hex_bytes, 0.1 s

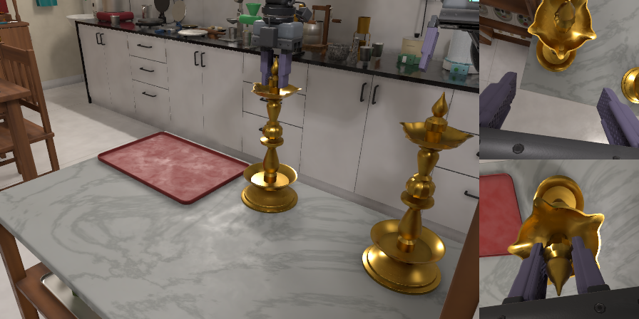R 80 222 840, 0 100 -1, 82 0 -57, 31. L 380 155 679, -24 91 -34, -81 1 59, 94. Base. Camera 524, 0 44 90, 100 -1 0

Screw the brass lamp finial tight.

80080080080680580A828800800800800800800000800800800
